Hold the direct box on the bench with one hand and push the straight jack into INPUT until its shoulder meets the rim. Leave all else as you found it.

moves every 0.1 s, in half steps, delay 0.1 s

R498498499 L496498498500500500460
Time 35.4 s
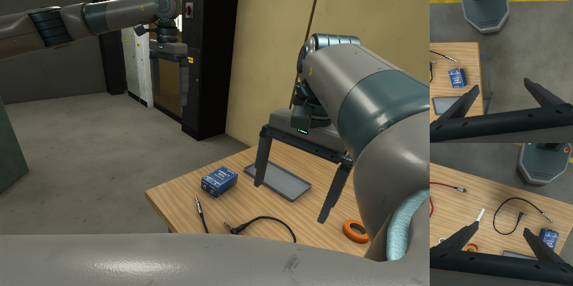C528 R543578337500600500426500567128e525522255 L466561433500600500426500567128e383512432

L503504484500494500460
L514512458500484500460
L533526423500472500460
L548538388500460500463
L560548362500450500500
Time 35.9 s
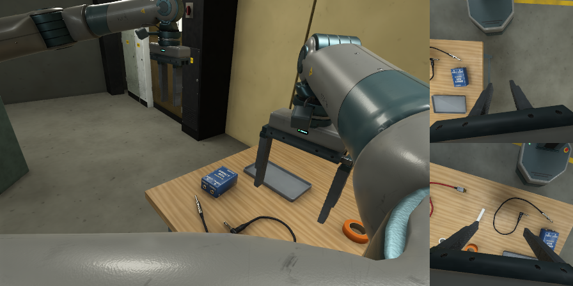C528 R543578337500600500426500567128e525522255 L470564425499600500419500558037e387513430

L565554350500444500500
R496496500 L567560346501442498500
L564564347499442497500
L564570347499442497500
L563574349498442499500
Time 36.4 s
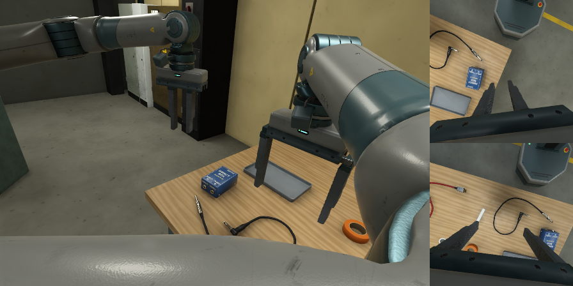C528 R543578337500600500426500567128e525522255 L483576396500600501403500525037e402518419

L562580352498442499500
L562590357498442499500
L555596373499444497500
L545598395499450497500
L530590424501458498500
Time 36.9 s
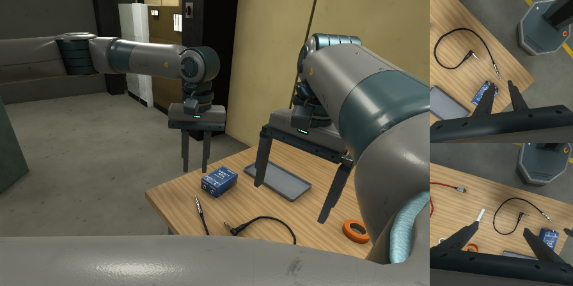C528 R543578337500600500426500567128e525522255 L495593370499600500401499488037e417527404

L518580451501466498500
L508558473501476498500
hold
hold
hold
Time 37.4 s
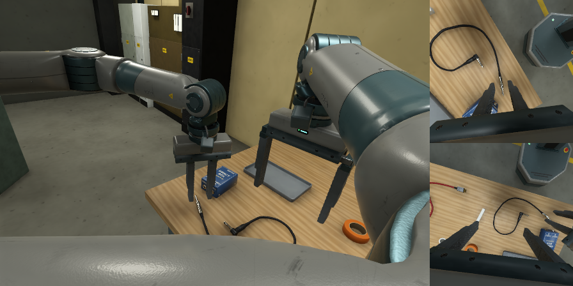C528 R543578337500600500426500567128e525521255 L498604364500600500404500472037e420533400

L498500499
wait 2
L498508499
L498522499498500499500
L500538500
L500550500
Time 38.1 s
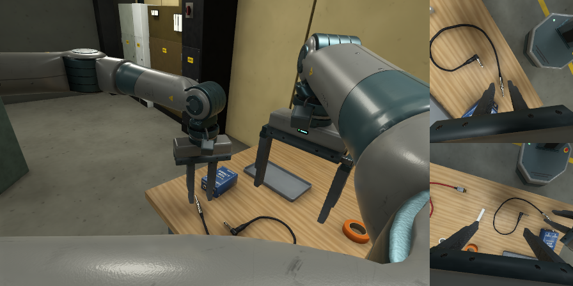C528 R543578337500600500426500567128e525522255 L498606364500600500404500472037e420535400

L500552500
L500546500
L498532499
hold
hold
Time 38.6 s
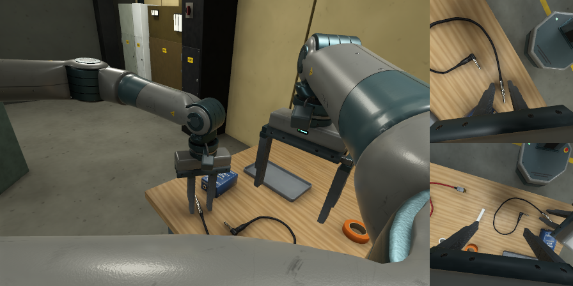C528 R543578337500600500426500567128e525522255 L498615364500600500404500472037e420540399

hold
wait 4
L496496500
hold
hold
hold
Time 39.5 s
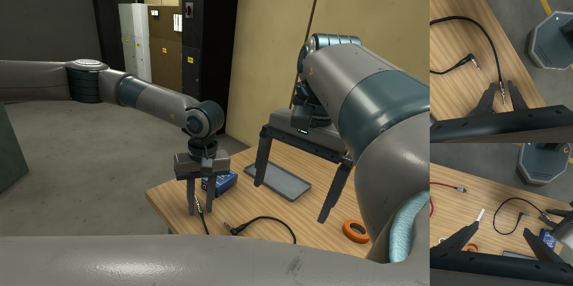C528 R543578337500600500426500567128e525522255 L498615364500600500404500472037e420540399

R498498499500500500468 L496496498500498500463
hold
hold
hold
hold
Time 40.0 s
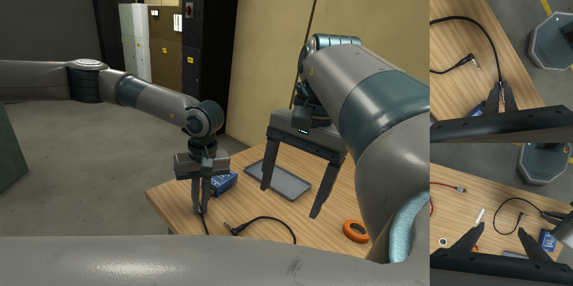C528 R543578337499600500426500567096e525522255 L498615364500600500404500471011e420540399

L496494500499504497500
L493484501499510497500
L488478501497520497500
R496496500 L485476500496530494500
L482480501494538493500
L480482500493544490500
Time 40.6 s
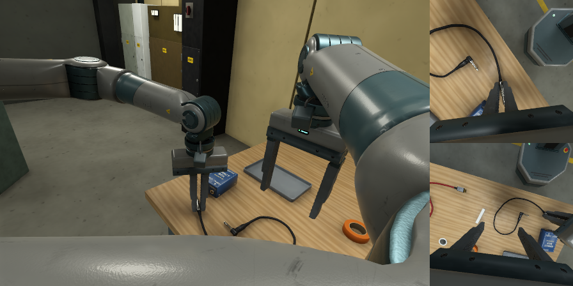C528 R543578337499600500426500567096e525522255 L497612364502600498402502481011e419539402

R489500515498500499500 L478486501493546490500
R478504539497500503500 L475488502494546489500
R462510575493500506500 L473490501496546489500
R447516608489500510500 L472492503496546489500
R437522632486500511500 L474494504496548489500
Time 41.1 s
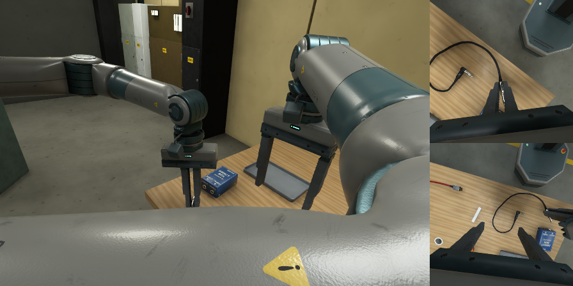C528 R539579346497600497426500567096e525522265 L492610364508599493401509514011e412539410

R429528644484500512500 L474494504497548488500
R426532646484500512500 L474496504497548488500
R426534646485500513500 L474496504498546486500
R425540644485500513500 L474498504499546487500
R427546643485500513500 L475498506499546487500
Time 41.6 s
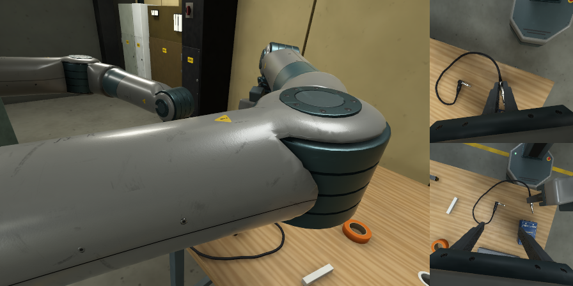C528 R526585373488598486426500567096e519524299 L488610365513598488411518543011e406541417

R432554632486500511500 L477498507499544487500
R440562614489500510500 L481500509499540487500
R454562587490500508500 L484502511500532489500
R468560556493500506500 L491504516
R480546530 L496504514500512496500
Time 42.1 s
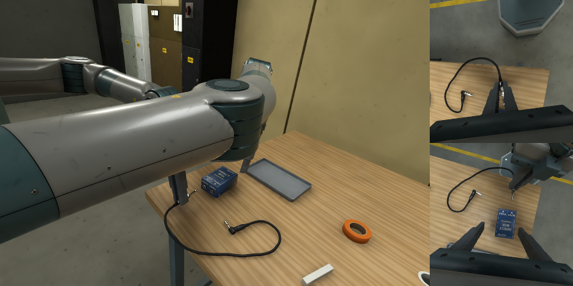C528 R516597394480595478426500568096e502531328 L485610367518597484426524563011e400543422

L498502510501506498500
R494512504500500500500
R498502499
hold
hold
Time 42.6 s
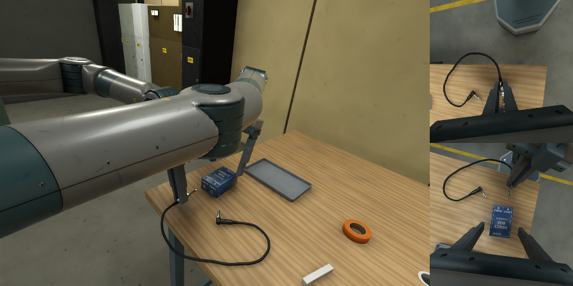C528 R515600396479595477426500568096e500534331 L485611368518597484428524565011e400543423

hold
hold
hold
hold
R494496495
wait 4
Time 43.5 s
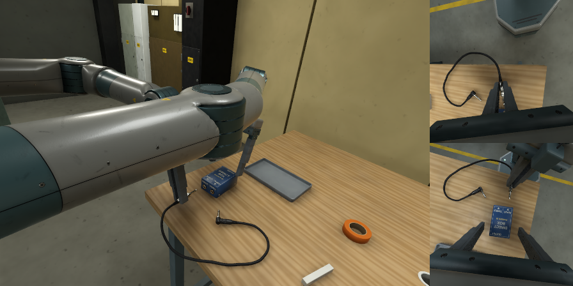C528 R515600396479595477426500567096e500533330 L485611369518597484428524565011e400543423

hold
R497514497 L503500503
R499532497 L507502508
R500552496 L511504514
R499560497 L513506515
R499556497 L513504515
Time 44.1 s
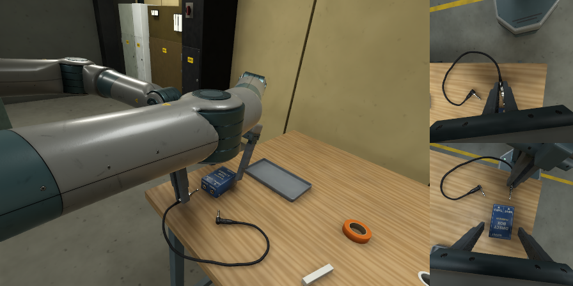C528 R515606396479595477426500568096e500537331 L487612370518597484428524565011e400543422

R496546498 L510502511
R496530498
L503498503
hold
hold
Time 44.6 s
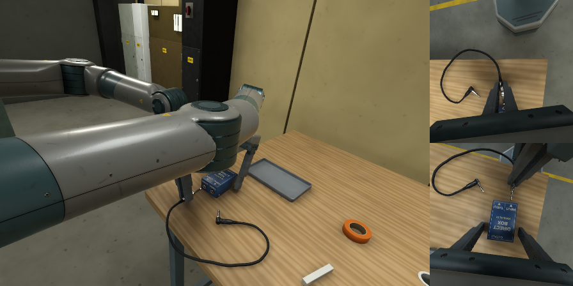C528 R515613396479595477426500567096e499540331 L488612372518597484428524565011e401544422

hold
hold
R497498497500500500460
R497498497500500500460
R497498497500500500460
R497498497500500500460
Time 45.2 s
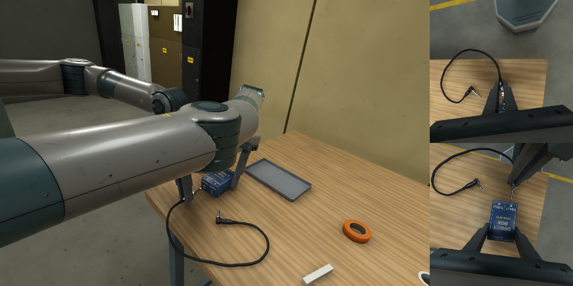C528 R515613396479595477426500568064e499541331 L488612372518597484428524565011e401544422

R495498498500500500490
R495498498500500500490
R495498498500500500490 L499496502
L502496505500502500500
L505496509
L508496510
L511498514
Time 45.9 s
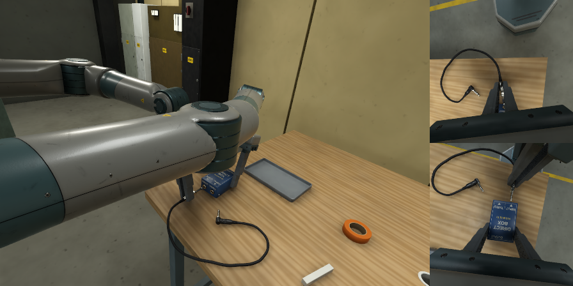C528 R515613396479595477426500567064e499541331 L489612373518597484428524566011e401544421

R497500497 L516498518
R495500496 L518498523
L520498524
R493500492 L520498524501500498500
R491500491 L522498525
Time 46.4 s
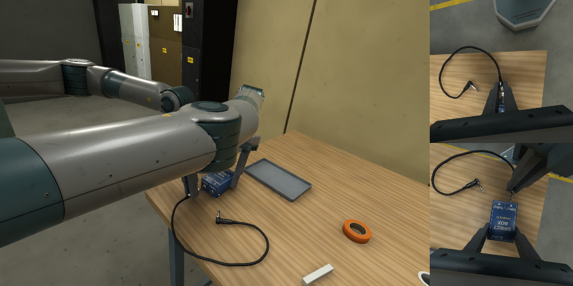C528 R515613396479595477426500567064e499541331 L493612377517597483428524566011e402544420

R489500491 L522498525
R487500490 L523496528
L524496529
R486502487 L519496522
L516496518
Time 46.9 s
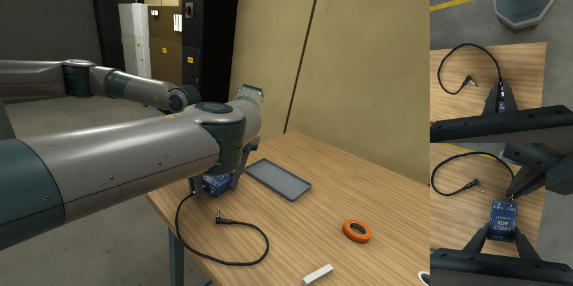C528 R515613396480596478427500568064e501540329 L495612379516597482429524566012e404544419

hold
hold
hold
R488502492 L505496509
R492502494 L503496503
R493502497 L498496499
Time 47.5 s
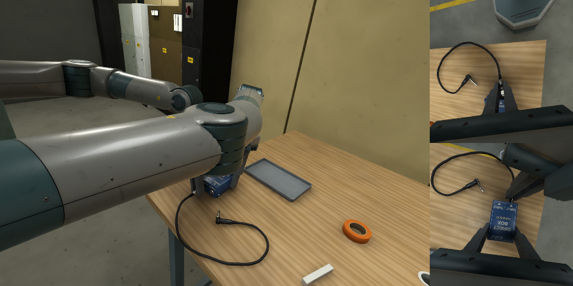C528 R515613395480596478426500568064e501540329 L496612380516597482429524566012e404544419

R496502498 L495496498
R496502498 L495496496
hold
hold
hold
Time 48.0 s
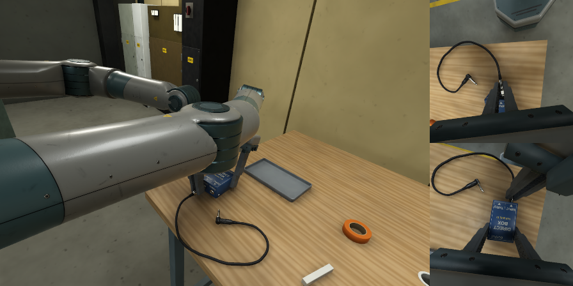C528 R515613395479595477426500567064e500541331 L496612380518597484429524566012e403544419

hold
R496498498 L498498499
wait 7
R496498498500500500531 L498498499500500500526
hold
hold
hold
R497494497 L496494500
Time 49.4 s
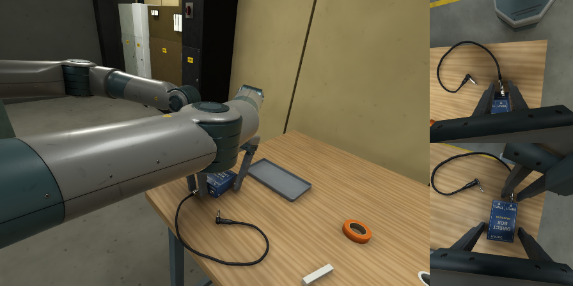C528 R515613396479595477426500567095e500541331 L496612380518597484428524566038e403544419

R497480497 L491476500
R497462497 L484456502
R497436497 L473430501
R497416497 L461412500
R498402495 L449402497
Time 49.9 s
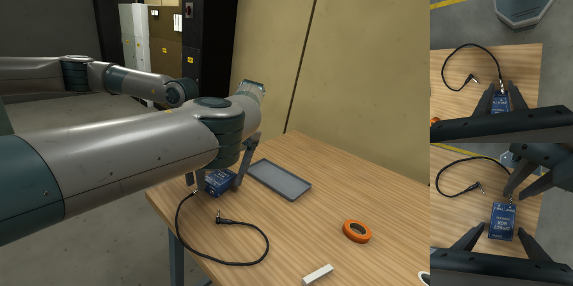C528 R515606396479595477426500567095e501537330 L493604380518597484428524566038e401539422

R499400493 L440402493
R500406491 L438414487
R500418489 L439430484
R501436487 L448446483
R502454486 L458460486
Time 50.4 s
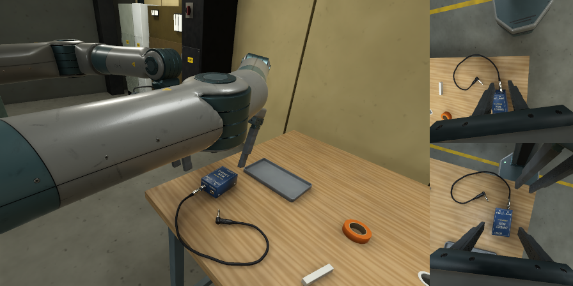C528 R516589394479595477426500567095e502528329 L482589378519597484429525566038e394530427

R501470487
L485486495
hold
hold
hold
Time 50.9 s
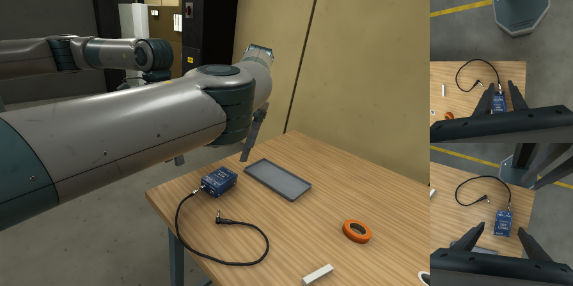C528 R516586393479595477426500567095e502526328 L479586377518597484428524566038e393529428

hold
hold
hold
hold
hold
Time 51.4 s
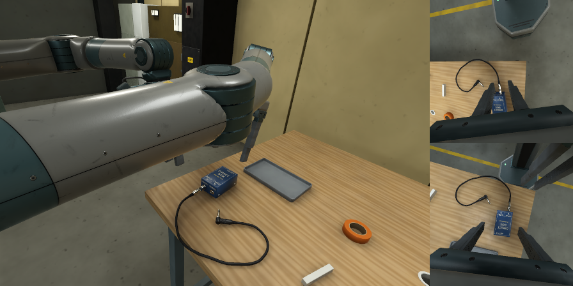C528 R516586393479595477426500567095e502526327 L479586377518597484428524566038e393528428

hold
hold
hold
hold
hold
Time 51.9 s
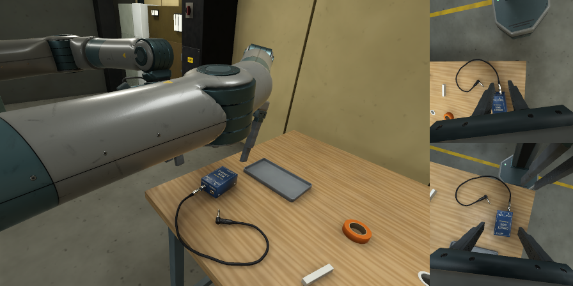C528 R516586393479595477426500567095e502526327 L479586377518597484428524566038e393528428

done
